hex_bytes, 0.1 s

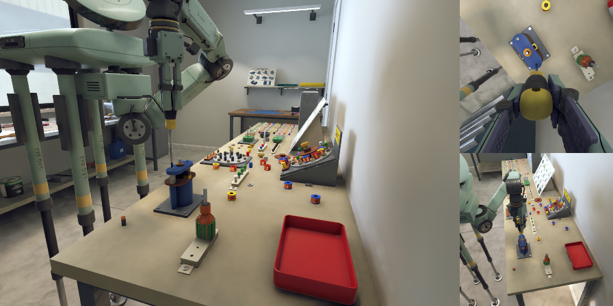R -147 40 612, 0 100 0, 59 0 -81, 31. Base. Camera 331, 0 26 97, 100 -1 0

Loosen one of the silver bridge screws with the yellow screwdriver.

80A7F87C680180091ED21800800800
